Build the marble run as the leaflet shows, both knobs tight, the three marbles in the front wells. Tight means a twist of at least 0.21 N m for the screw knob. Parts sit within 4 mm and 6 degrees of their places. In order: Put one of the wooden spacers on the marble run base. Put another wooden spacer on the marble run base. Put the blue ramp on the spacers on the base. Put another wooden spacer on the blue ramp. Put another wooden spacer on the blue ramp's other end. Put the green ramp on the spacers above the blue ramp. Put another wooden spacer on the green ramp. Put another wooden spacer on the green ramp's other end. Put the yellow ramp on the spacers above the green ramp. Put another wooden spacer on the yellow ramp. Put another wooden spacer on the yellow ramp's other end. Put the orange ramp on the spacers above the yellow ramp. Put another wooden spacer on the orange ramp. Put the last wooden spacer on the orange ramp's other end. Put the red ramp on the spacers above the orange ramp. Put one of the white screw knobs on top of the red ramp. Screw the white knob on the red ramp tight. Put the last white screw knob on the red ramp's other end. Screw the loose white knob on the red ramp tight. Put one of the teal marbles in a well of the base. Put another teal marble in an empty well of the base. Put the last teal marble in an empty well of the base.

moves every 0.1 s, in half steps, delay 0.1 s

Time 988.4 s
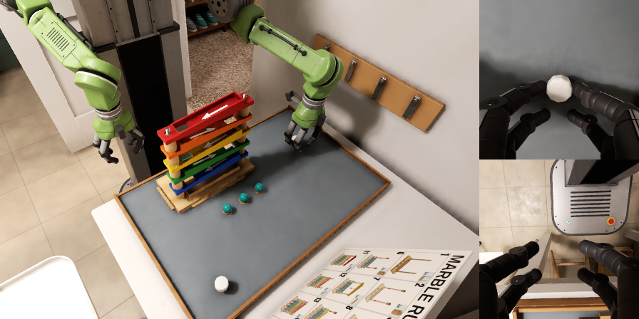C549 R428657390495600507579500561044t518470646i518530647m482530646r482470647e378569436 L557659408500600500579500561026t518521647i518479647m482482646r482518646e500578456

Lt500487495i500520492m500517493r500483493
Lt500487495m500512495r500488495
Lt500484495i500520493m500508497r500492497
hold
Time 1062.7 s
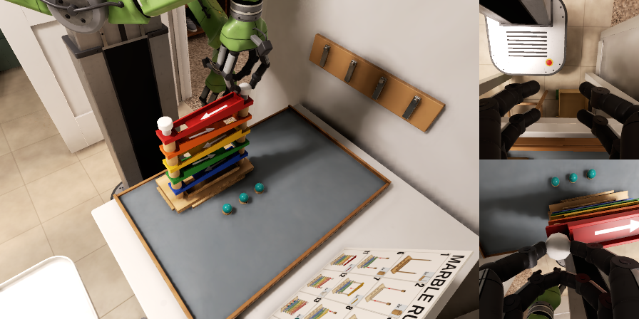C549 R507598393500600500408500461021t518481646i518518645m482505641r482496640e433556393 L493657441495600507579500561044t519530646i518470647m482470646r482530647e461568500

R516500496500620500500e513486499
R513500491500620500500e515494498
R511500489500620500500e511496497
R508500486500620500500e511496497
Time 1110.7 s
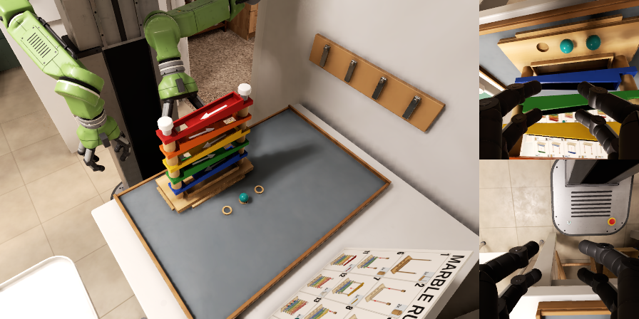C549 R420659385495600507579500562044t518470647i518530647m482530647r482470647e371568429 L476632387525578442592500540040t519528647i518472647m482472647r482528647e510576482

L490390491500542500500
R500500500e502500501 L493392490502544499500e464500533
L503396480502546499500
L515404467502550501500
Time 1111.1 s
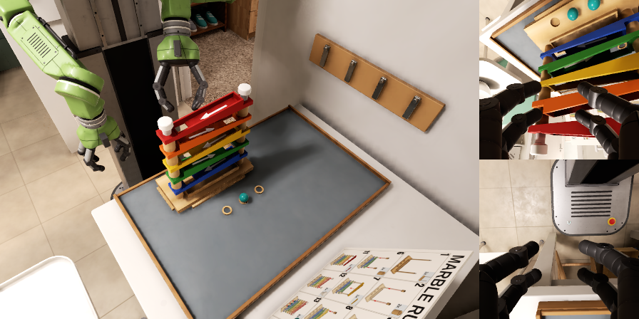C549 R420658385494600507579500562044t518470647i518530647m482530647r482470647e371568429 L474608386506578438600500509040t519528647i518472647m482472647r482528647e507573490

L532428451502550501500
L546454438500548500500
L560476427498544499500
L572496420500540500500
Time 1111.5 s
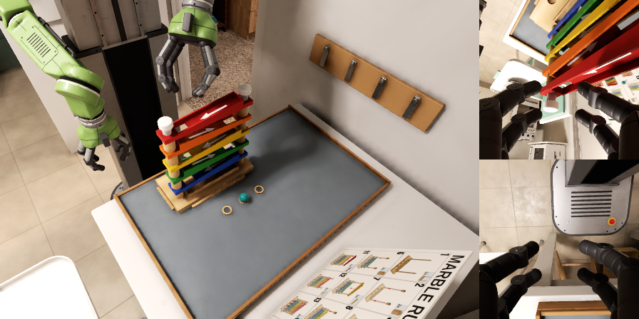C549 R420658385495600507579500562044t518470647i518530647m482530647r482470647e371568429 L479592377484579441596500473040t519528647i518472647m482472647r482528647e485576482

L580514421500536500500
L581526425500534500500
L575542438498530499500
L569562453498526501500
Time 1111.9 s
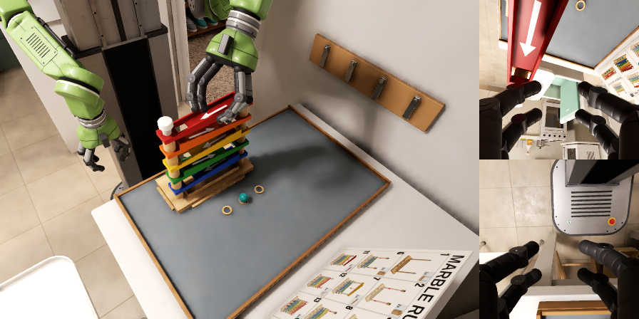C549 R420658384495600507579500562044t518470647i518530647m482530647r482470647e371568429 L495594360468579448585500447040t519528647i518472647m482472647r482528647e486578455

L557580474498520501500
L545594496498512499500
L532604513498506499500
L523608523
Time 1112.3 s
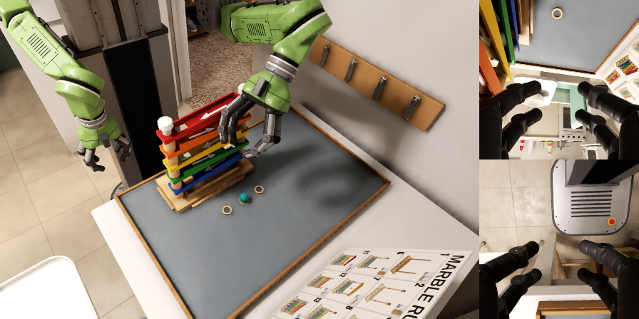C549 R420658384494600507579500562044t518470647i518530647m482530647r482470647e371568429 L509610353459578453575500434040t519528647i518472647m482472647r482528647e493581445

L517608530500498500500
L517606530499498502500
L514602525
L509596519498500499500
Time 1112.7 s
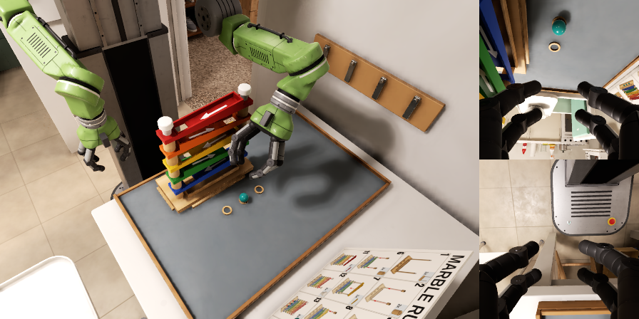C549 R420658385495600507579500562044t518470647i518530647m482530647r482470647e371568429 L513633359457577453574501433040t519528647i518472647m482472647r482528647e492585448

L502580509
L493560496
L490534493
hold
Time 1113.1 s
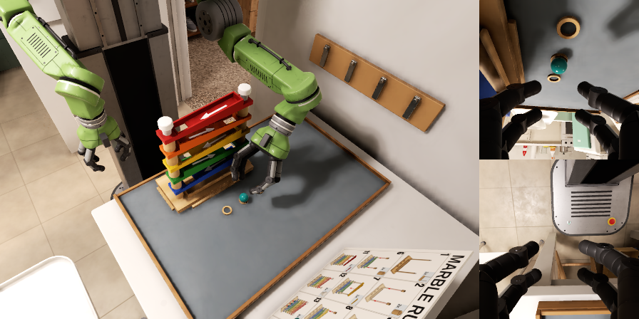C549 R420658384494600507579500562044t518470647i518530647m482530647r482470647e371568429 L514650360456576452574500433040t519528647i518472647m482472647r482528647e493587447

L498502499
hold
hold
L495508496
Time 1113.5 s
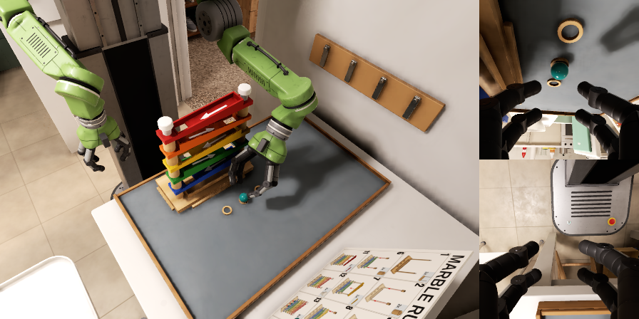C549 R420658384494600507579500562044t518470647i518530647m482530647r482470647e371568429 L514652360457576452574500433040t519528647i518472647m482472647r482528647e493588447

L489522489
L487532488
L491536493
L497526497
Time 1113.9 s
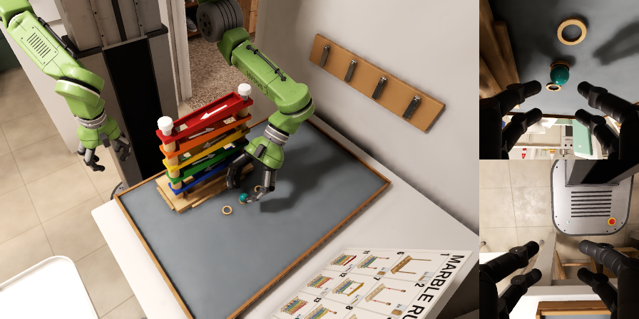C549 R420658384494600507579500562044t518470647i518530647m482530647r482470647e371568429 L512656358457576452574500433040t519528647i518472647m482472647r482528647e493588446

hold
hold
Lt500499500i500501500r500499500
Lt500494500i500506500m500506500r500494500
Lt500488500i500512500m500512500r500488500
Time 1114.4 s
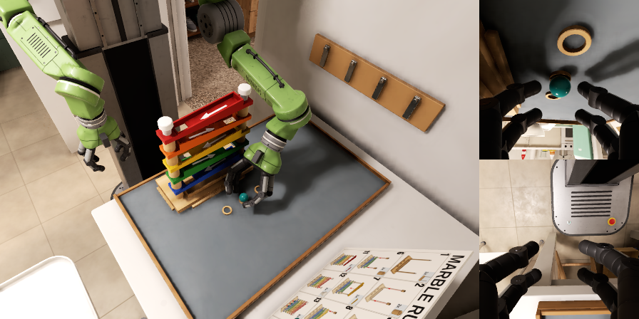C549 R420658384494600507579500562044t518470647i518530647m482530647r482470647e371568429 L511660357457576452574500433040t519528647i518472647m482472647r482528647e494588445

Lt500488500i500512500m500512500r500488500
Lt500498500i500502500m500502500r500498500
Lt500497498i500504498m500504498r500496498
Lt500493496i500510495m500508496r500492496
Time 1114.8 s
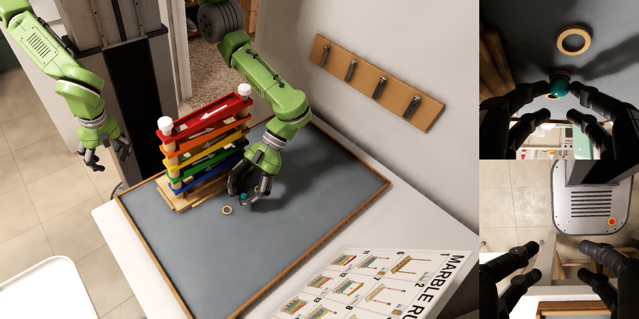C549 R420658384494600507579500562044t518470647i518530647m482530647r482470647e371568429 L511660357457577452574500433022t519519647i518481647m482482647r482517647e494588445

L499500502t500490496i500514495m500512495r500488495
hold
Lt500490497i500514495m500507498r500493498
Lm500503499
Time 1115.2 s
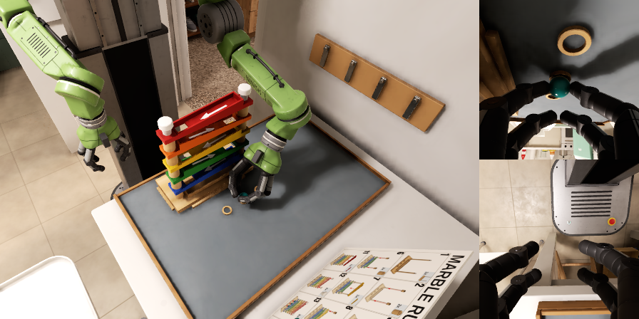C549 R420658384494600507579500562044t518470647i518530647m482530647r482470647e371568429 L511660357457576452574500433020t519518646i518482646m482492642r482508642e494588445

Lm500502500
Lr500498499
hold
L500484500
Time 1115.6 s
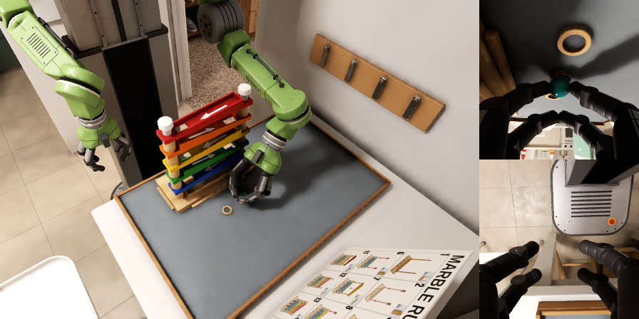C549 R420658384494600507579500562044t518470647i518530647m482530647r482470647e371568429 L511660357457576452574500433020t519518646i518482646m482493642r482506642e494588445

L500460500
L497434497
L493414496
L488400492499500502500
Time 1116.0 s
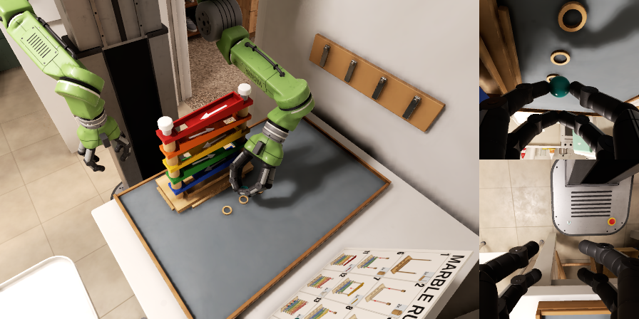C549 R420659384494600507579500562044t518470647i518530647m482530647r482470647e371568429 L511649357457577452574500433020t519518646i518482646m482493642r482506642e492588447

L482396489
L480392488
L481392486
L480392488497500503500
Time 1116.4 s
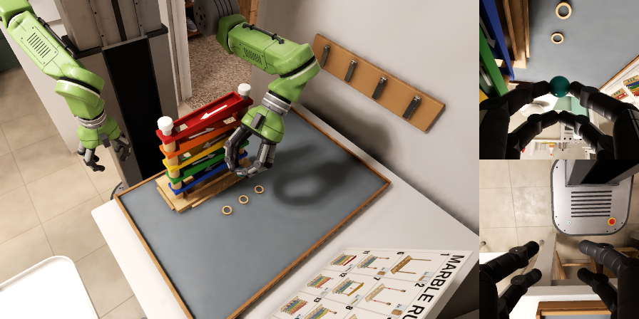C549 R420659385494600507579500562044t518470647i518530647m482530647r482470647e371568429 L508627355457576452575500434020t519518646i518482646m482493642r482506642e491585448

L478392490
L469396498499496502500
Re500498500 L458400509499490502500e491488510
L442414528499482502500e475492539
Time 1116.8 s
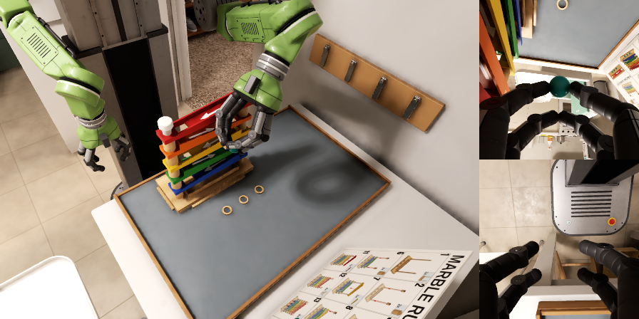C549 R420659384494600507579500562044t518470647i518530647m482530647r482470647e371568429 L502604354458576449577499436020t519518646i518482646m482493642r482506642e491581448

L429434547502474501500e464492569
L419458560502468501500e461492595
Re500500500 L416478570502466501500e473494613
L420494571502464501500
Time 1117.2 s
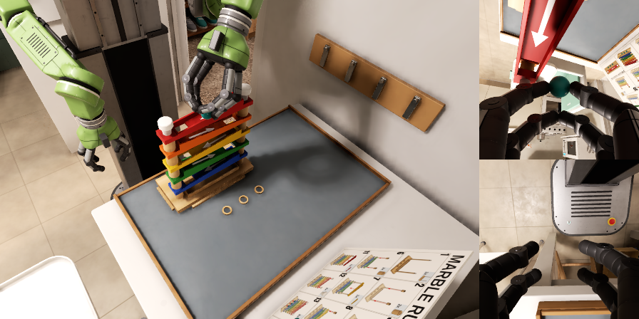C549 R420659384495600507579500562044t518470647i518530647m482530647r482470647e371567429 L487592364470576442589500454020t519518646i518482646m482493642r482506642e484579461

L428508565502464501500
L441524556502464501500
L452540547502462501500
L463556535500462500500
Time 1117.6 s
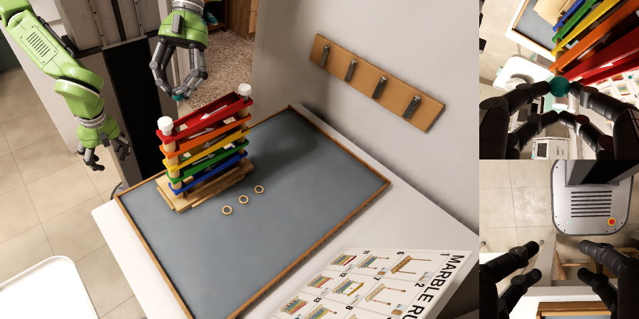C549 R420658385495600507579500562044t518470647i518530647m482530647r482470647e371567429 L472594377488577438598500480020t519518646i518482646m482493642r482506642e490576484

L475570524499464502500
L485586517499464502500
L493600509500464500500
L499608504500462500500
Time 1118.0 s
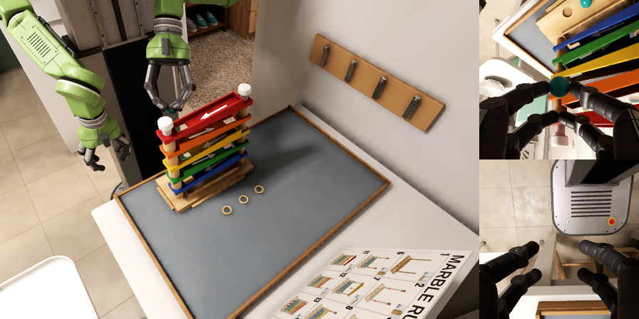C549 R420658385494600507579500562044t518470647i518530647m482530647r482470647e371567429 L468611382505577436600500507020t519518646i518482646m482493642r482506642e507575485

L501610502500462500500
L501608502500464500500
L504606501500464500500
L508594494499470502500
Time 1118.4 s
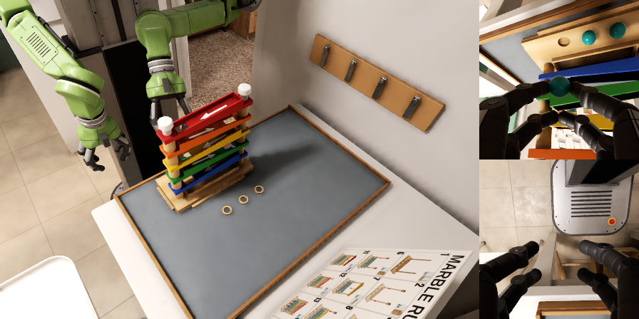C549 R420658385494600507579500562044t518470647i518530647m482530647r482470647e371567429 L468635383523576440594500534020t519518646i518482646m482493642r482506642e508580477

L511578484499480502500
L515560475502488501500
L517542469
L513524477
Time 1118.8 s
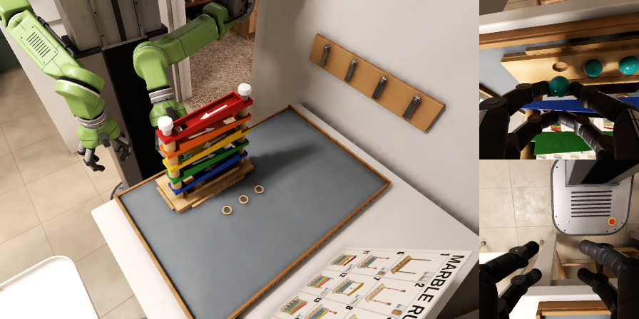C549 R420658385495600507579500562044t518470647i518530647m482530647r482470647e371567429 L471651379531577443588500547020t519518646i518482646m482493642r482506642e502585471

L507510491
hold
hold
hold
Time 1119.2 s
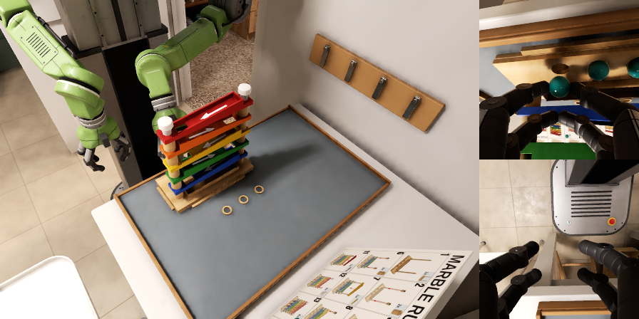C549 R420658385495600507579500562044t518470647i518530647m482530647r482470647e371567429 L473653377531577444588500547020t519518646i518482646m482493642r482506642e500585470

L500500500
L502508501
L502516501
L502520501
L502518501t500492497i500510497
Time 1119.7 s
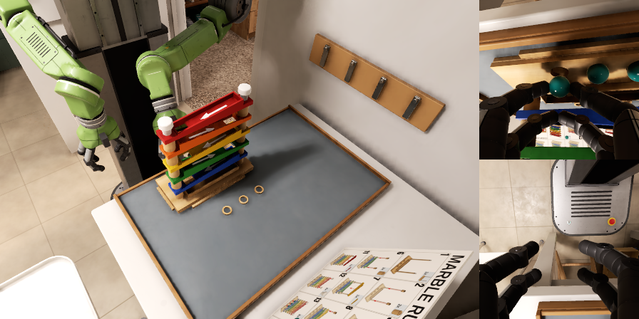C549 R420658385495600507579500562044t518470647i518530647m482530647r482470647e371567429 L473655377531577444588500547020t519518646i518482646m482493642r482506642e499586470

Lt500497499i500503499m500501500r500499500
L500502500t500501500i500499500m500499500r500501500
Lt500502500i500499500r500502500
Lt500502500i500499500m500498500r500502500
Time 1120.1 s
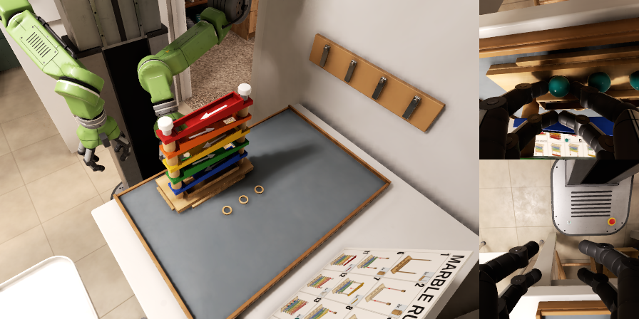C549 R420658385495600507579500562044t518470647i518530647m482530647r482470647e371567429 L473657377531577444588500547022t519518646i518481646m482492643r482507642e499586470

Lt500502500i500498500m500497500r500503500
Lt500504500i500496500m500492501r500508501
Lt500503500m500489503r500511503
Lm500489503r500511503
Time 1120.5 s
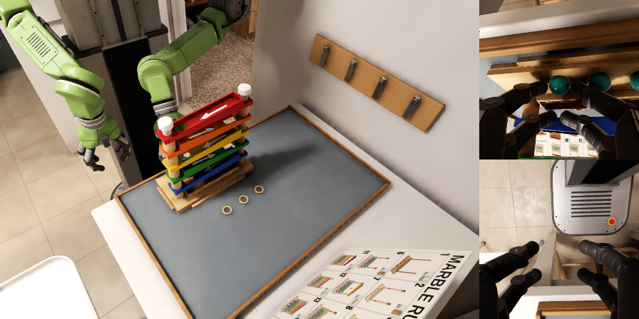C549 R420658385495600507579500562044t518470647i518530647m482530647r482470647e371567429 L473657377530577444588500547027t519521646i518479646m482489643r482511643e499586470

Lt500501500m500492502r500508502
Lm500495501r500505501
Lm500497501r500503501
Lr500502501
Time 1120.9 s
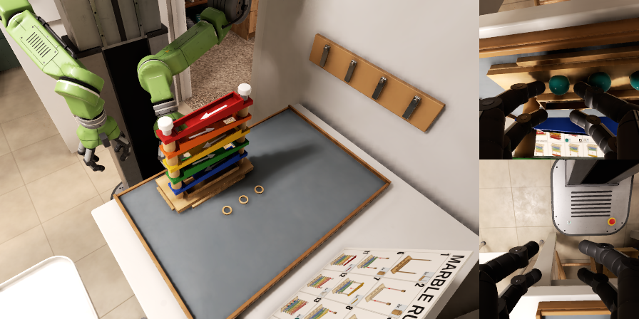C549 R420658385495600507579500562044t518470647i518530647m482530647r482470647e371567429 L473657377530577444588500547031t519524646i518476646m482478646r482521645e499586470

hold
hold
L495484511r500501500
L487466523t500503500i500497500m500496500r500504500
L480450534t500506500i500494500m500493500r500507500
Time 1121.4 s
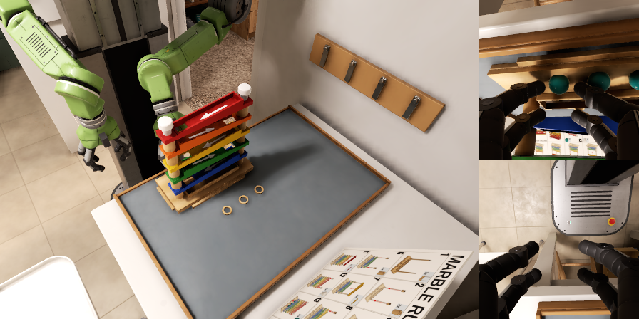C549 R420658385495600507579500562044t518470647i518530647m482530647r482470647e371567429 L472656378530577444588500547032t519524646i518476646m482477646r482523646e500586470

L472440542m500494500
L466434547500500500500
L464432548
L464434546
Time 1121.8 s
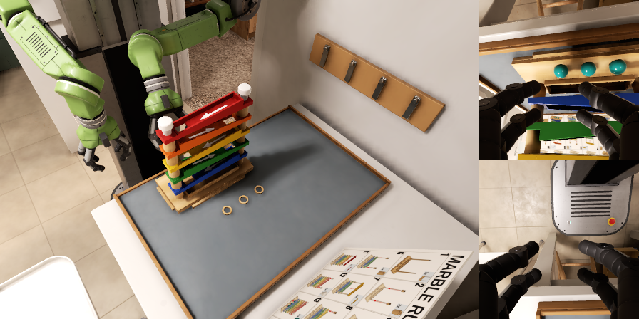C549 R420658385495600507579500562044t518470647i518530647m482530647r482470647e371567429 L467643387530577443588500547043t519530646i518471646m482470647r482530646e506583470

L468440541
L474452532
L481466524
L490482512
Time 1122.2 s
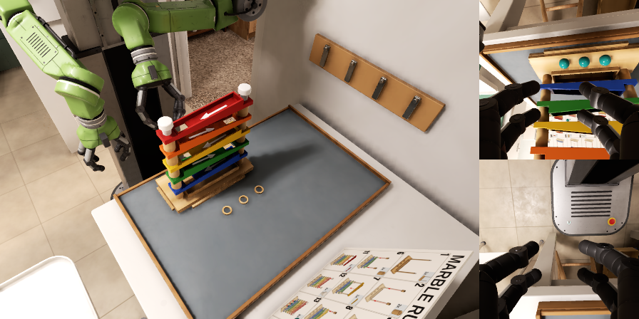C549 R420658385495600507579500562044t518470647i518530647m482530647r482470647e371567429 L460630395530576443588500547043t519530646i518470646m482470647r482530646e510581466

L497494503
hold
L500500500
hold
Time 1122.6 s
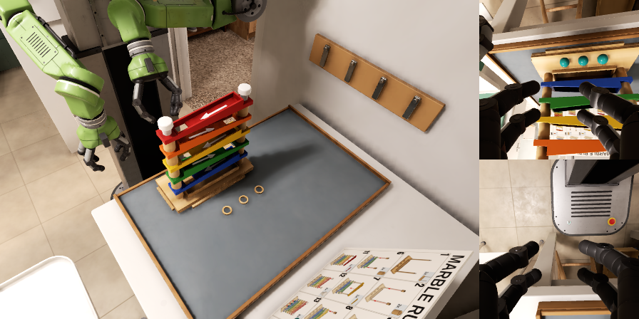C549 R420658385495600507579500562044t518470647i518530647m482530647r482470647e371567429 L458628397530577443588500547043t519530646i518470646m482470647r482530646e509581465

hold
hold
hold
hold
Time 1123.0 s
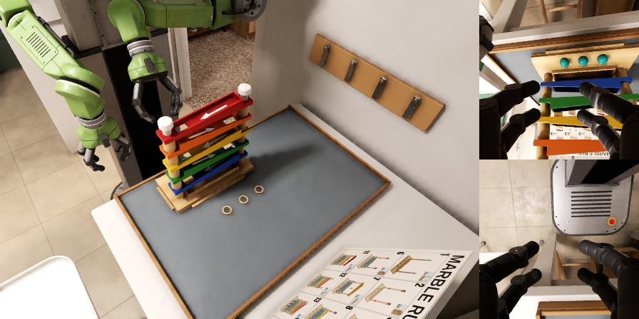C549 R420658385495600507579500562044t518470647i518530647m482530647r482470647e371567429 L458628397530577443588500547043t519530646i518470646m482470647r482530646e509581465

hold
hold
hold
hold
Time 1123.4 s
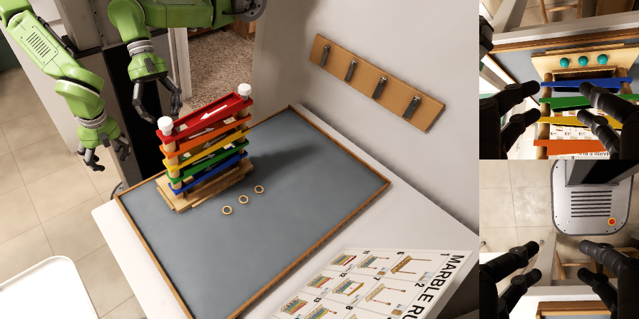C549 R420658385495600507579500562044t518470647i518530647m482530647r482470647e371567429 L458628397530577443588500547043t519530646i518470646m482470647r482530646e509581465

done
